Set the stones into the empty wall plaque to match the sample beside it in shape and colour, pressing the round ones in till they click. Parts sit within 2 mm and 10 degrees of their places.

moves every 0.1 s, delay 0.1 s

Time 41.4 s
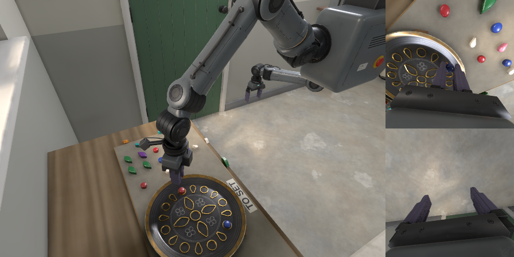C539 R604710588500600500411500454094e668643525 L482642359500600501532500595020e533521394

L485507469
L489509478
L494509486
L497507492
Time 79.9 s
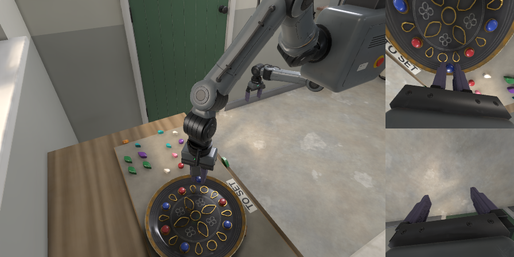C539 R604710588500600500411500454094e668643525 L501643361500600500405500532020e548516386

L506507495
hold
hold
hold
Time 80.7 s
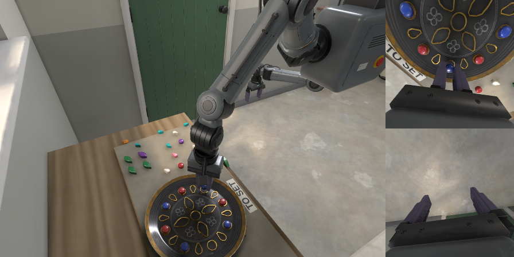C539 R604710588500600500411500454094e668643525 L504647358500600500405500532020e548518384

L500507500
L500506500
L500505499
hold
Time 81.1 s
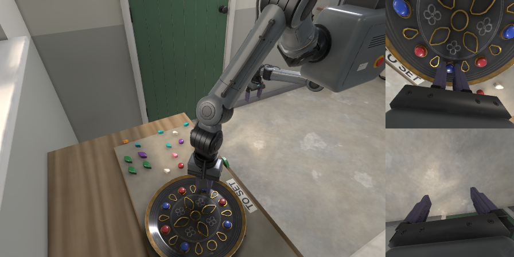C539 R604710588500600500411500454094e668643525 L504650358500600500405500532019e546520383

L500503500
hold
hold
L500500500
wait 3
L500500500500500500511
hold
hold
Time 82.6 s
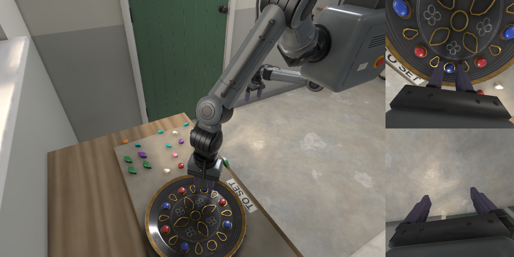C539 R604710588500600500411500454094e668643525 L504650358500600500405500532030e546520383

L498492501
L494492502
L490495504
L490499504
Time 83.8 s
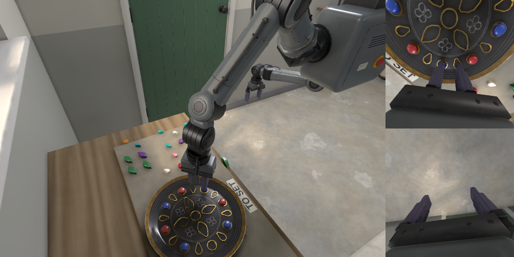C539 R604710588500600500411500454094e668643525 L500649359501600500405501532030e544520385

hold
hold
hold
L498492504
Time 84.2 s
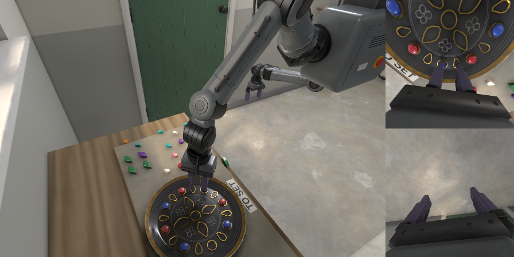C539 R603710588500600500411500454094e668643525 L500648359500600500405500532030e545519385

L494485510
L485486522
L478492536
L474499543
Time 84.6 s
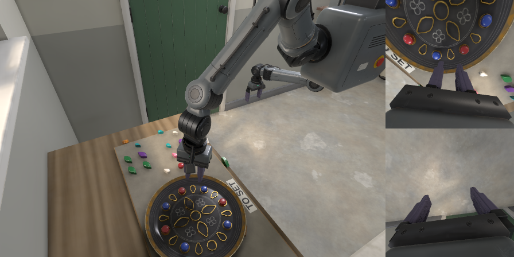C539 R604710587500600500411500454094e668643525 L495643366500600500405500532030e545516387

L474504542
L480507532
L488509520
L494506509
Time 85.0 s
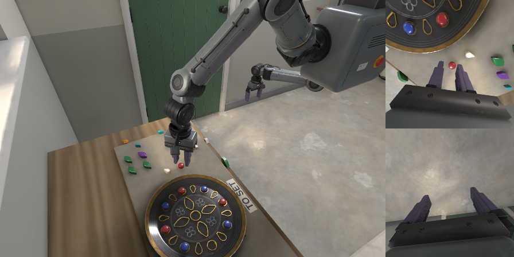C539 R603710588500600500411500454094e668643525 L485645382500600500405500532030e539518391

hold
L500500500
hold
L500501500
L500507500
L500513500
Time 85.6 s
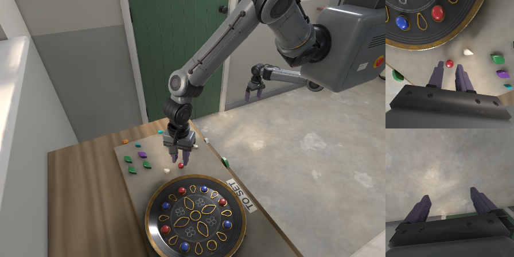C539 R604710588500600500411500454094e668643525 L485646384500600500405500532030e537519391

L500514500
L500510500
hold
hold
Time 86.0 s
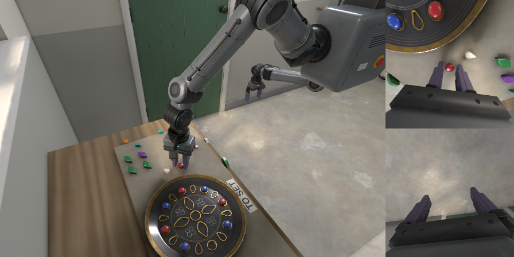C539 R604710588500600500411500454094e668643525 L484651384500600500405500532030e535523390

L500500500
hold
L500500500500500500487
hold
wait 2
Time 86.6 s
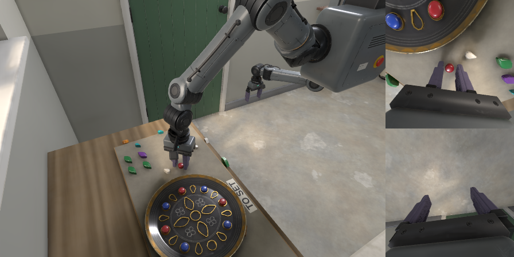C539 R604710588500600500411500454094e668643525 L485651384500600500405500532030e535523390

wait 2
L500499500
L500493500
L501486498500499500500
L503481491500495500500
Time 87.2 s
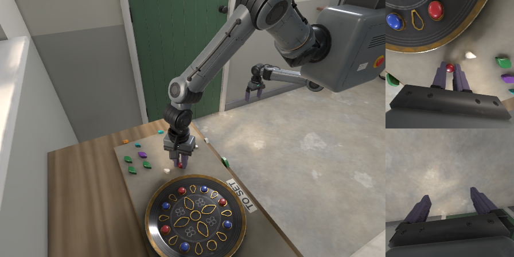C539 R604710588500600500411500454094e668643525 L484650384500600500405500532020e535522391

L506480481500492500500
L510485468500489500500
L514492458500486500500
L516496452501485500500
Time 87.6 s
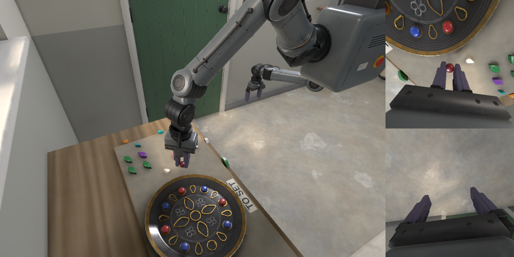C539 R603710588500600500411500454094e668643525 L486643378500600500403500524020e541518389

L516499449500485500500
L516500449500484500500
L517500449500484500500
L517500448500484500500
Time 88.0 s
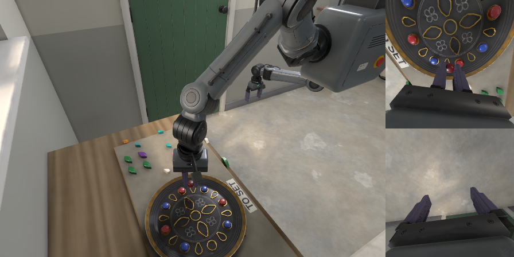C539 R604710588500600500411500454094e668643525 L494642354500600501400500498020e547520383

L516500449500484500500
L516501450499485500500
L516502452499485500500
L514505458500487500500
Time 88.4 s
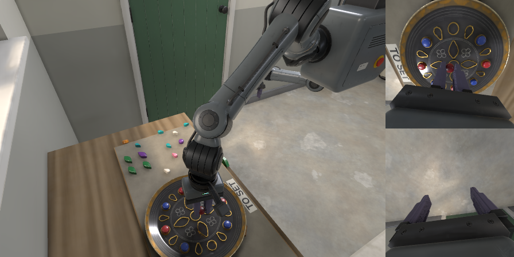C539 R604710588500600500411500454094e668643525 L502642331499600501403500474020e551527376

L511508466500489500500
L507510478499492500500
L504509487499495500500
L501506494
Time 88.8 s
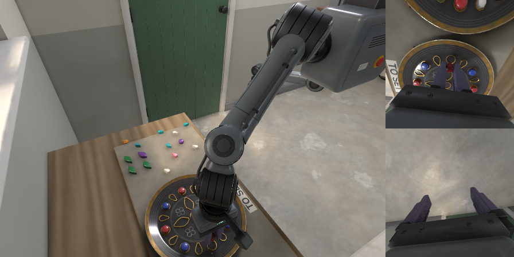C539 R604710588500600500411500454094e668643525 L507645316499600501409500458020e552535371

L500502499500499500500
hold
hold
L500505500500500500490
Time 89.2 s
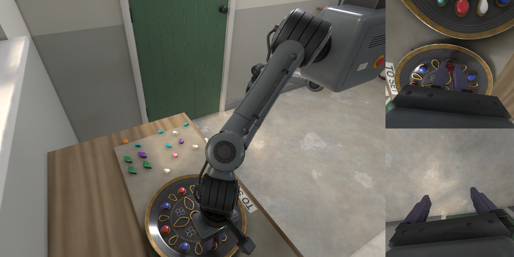C539 R604710588500600500411500454094e668643525 L507646315499600500410500456020e552537370

L500509500500500500490
L500509500500500500490
L500507500
L500506500
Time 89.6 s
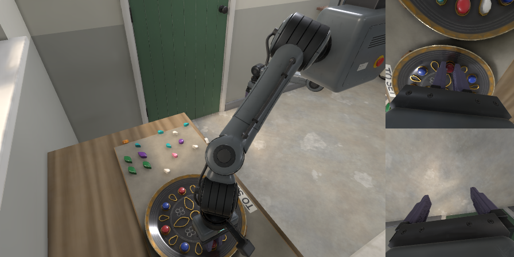C539 R604710588500600500411500454094e668643525 L507649315499600500410500456020e551539369

L500505500
L500503500
hold
hold
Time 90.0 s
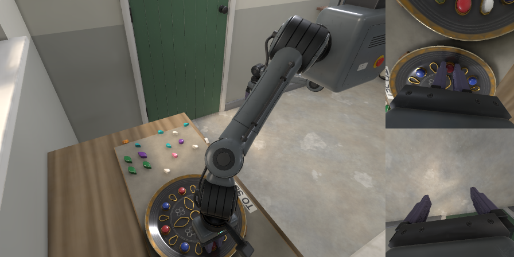C539 R603710588500600500411500454094e668643525 L507650315499600500410500456019e551540369

hold
hold
L501500500
hold
hold
hold
L500500500500500500511
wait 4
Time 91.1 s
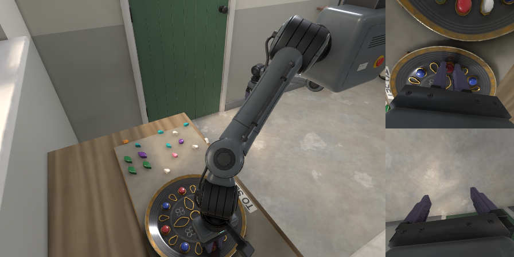C539 R604710588500600500411500454094e668643525 L507650314499600500410500456019e551540369

hold
hold
L500498500
L500494500
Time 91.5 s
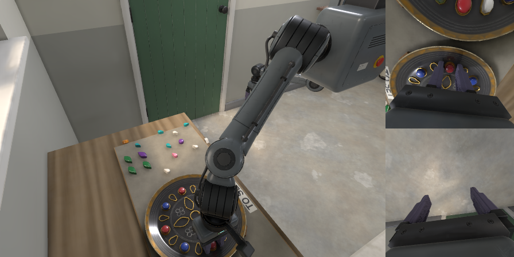C539 R604710588500600500411500454094e668643525 L507650315499600500410500456030e551540369

L496492499
L491493496
L489497496
L491500496
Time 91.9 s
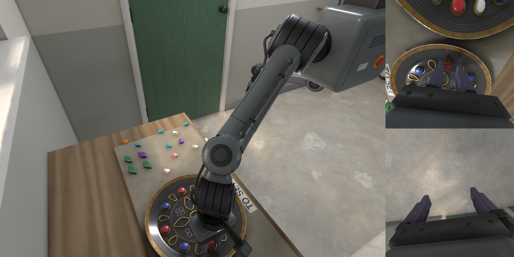C539 R604710588500600500411500454094e668643525 L505647313499600500410500456030e550539370

L495505497
L499508499
L500509500
L500511500
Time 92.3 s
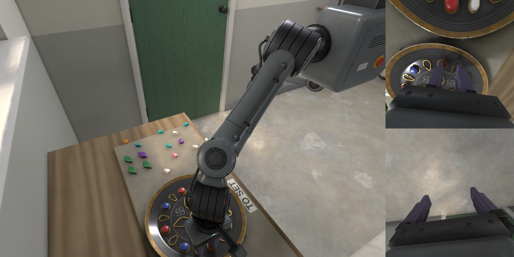C539 R603710588500600500411500454094e668643525 L503649312500600501410500455031e548542370

L501507501
L501499501
L500497500
L500497500
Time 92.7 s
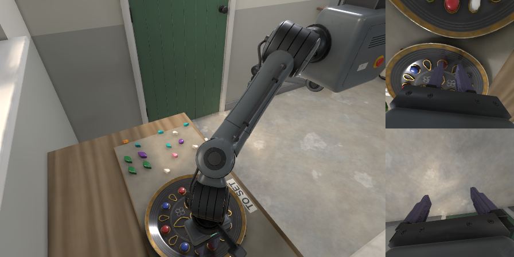C539 R604710588500600500411500454094e668643525 L503648313500600501410500456030e548543370

hold
hold
L500494501500500500493
L500488504
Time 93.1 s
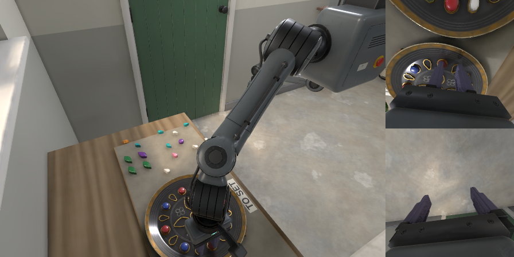C539 R603710588500600500411500454094e668643525 L503648313499600500410500456030e548542370

L500488514500497500500
L498491526500494500500
L498494538500492500500
L498497545500490499500
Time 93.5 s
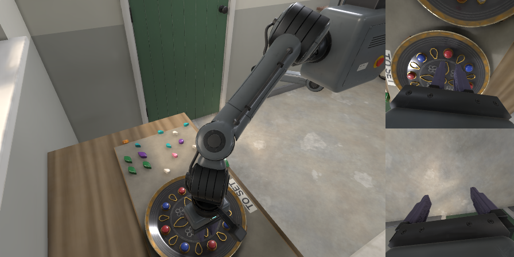C539 R604710588500600500411500454094e668643525 L502643321499600500413499450023e551535371

L498499548500489499500
L497499550501489500500
L497500551501489500500
L497500551500489500500
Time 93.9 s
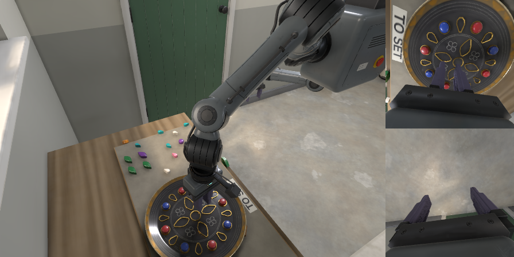C539 R603710588500600500411500454094e668643525 L501642342499600500423500437023e556526374

L497500552500489500500
L497500552501489500500
L497500552501489500500
L498500551501489500500
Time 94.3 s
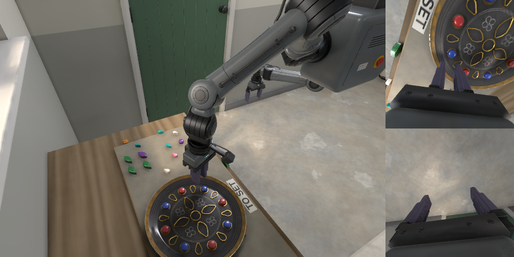C539 R604710588500600500411500454094e668643525 L500642365499600500435499424023e558523375

L498500551501489499500
L497501551500489499500
L497501550500489500500
L497501548501489500500
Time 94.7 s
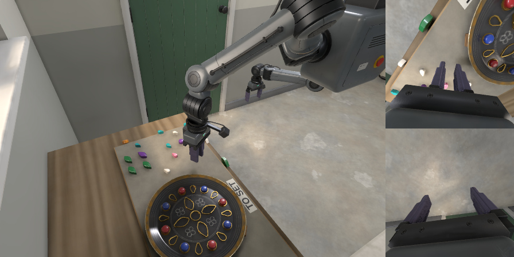C539 R604710588500600500411500454094e668643525 L499642388500600500448500414023e556524375

L498503542501491500500
L498505535500492500500
L498507525500494500500
L499508514500497500500
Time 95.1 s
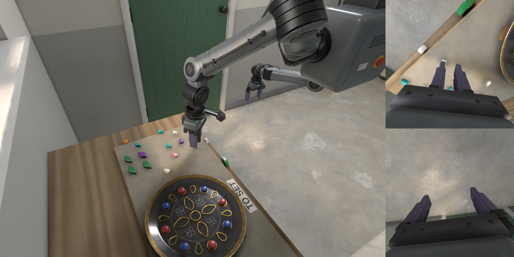C539 R604710588500600500411500454094e668643525 L498644405500600500461500408023e550527376

L500505506
L500502502500499500500
L500500500
hold
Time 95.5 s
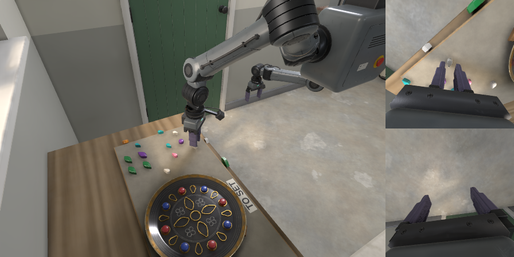C539 R604710588500600500411500454094e668643525 L498646408500600500463500407023e547529377

L500501500
L501507500
L502513500
L502513500
L500510500
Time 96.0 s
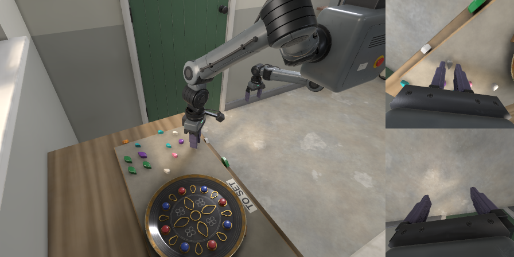C539 R604710588500600500411500454094e668643525 L498649408500600500463500407023e546530377

hold
L500501500
hold
hold
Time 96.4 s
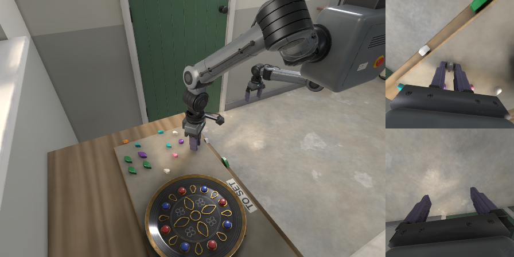C539 R603710588500600500411500454094e668643525 L498651408500600500463500407023e544531377

L500500500500500500487
hold
hold
hold
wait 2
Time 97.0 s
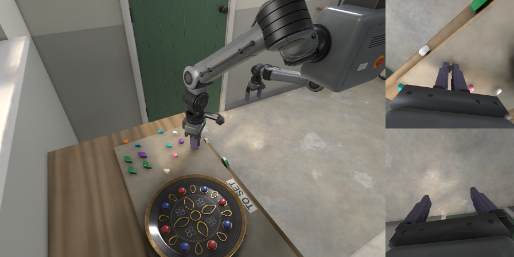C539 R604710588500600500411500454094e668643525 L498651408499600500463500407013e544531377

L500499500
L500493499
L501486498500501500500
L502481492500502500500
L503480483500503500500
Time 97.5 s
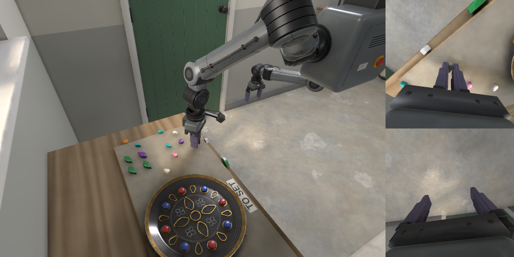C539 R604710588500600500411500454094e668643525 L498647407499600500462500408013e546529377

L505485470500503500500
L507492460500504500500
L508496454501505500500
L509498452500505500500
